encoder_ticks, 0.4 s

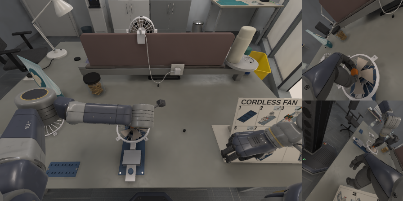R joints 103 81 -94 114 117 -83 -81, 270 -303 133, 0 0 -100, 0 100 0, 34, tips 15 22 125, 24 71 125, 6 71 125, -10 40 66, -21 39 60. L joints 19 79 -99 107 47 -107 125, 433 83 96, 0 0 -100, -78 -62 0, 17, tips 15 -30 124, 23 -63 125, 6 -63 125, -10 -40 62, -21 -40 56. Torso joints 512. Base. Head 0 48. Camera 112 -1 622, 67 0 -74, 0 -100 0
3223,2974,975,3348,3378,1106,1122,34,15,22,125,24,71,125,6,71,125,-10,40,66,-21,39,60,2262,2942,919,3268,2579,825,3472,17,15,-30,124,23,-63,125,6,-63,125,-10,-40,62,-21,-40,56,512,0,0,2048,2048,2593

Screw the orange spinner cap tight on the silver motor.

3223,2973,974,3348,3376,1107,1122,34,15,23,124,24,71,125,6,71,125,-10,40,66,-21,39,59,2333,2905,922,3327,2488,892,3299,2,16,-44,120,23,-55,123,6,-55,122,-10,-40,58,-21,-40,54,514,0,0,2048,2046,2593
